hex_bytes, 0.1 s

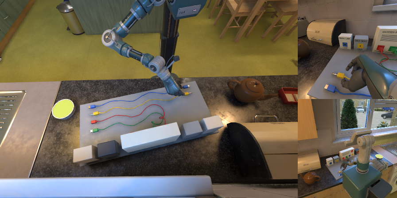R 179 703 417, 62 78 11, 18 0 -98, 17, tips 15 24 124, 15 70 126, 6 43 74, -10 40 66, -21 39 59. Base. Camera 769, -2 89 46, 100 3 0

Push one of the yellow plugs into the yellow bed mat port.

8007F681381A8077DBD19800800800800800800800800800800800800800800800800800800
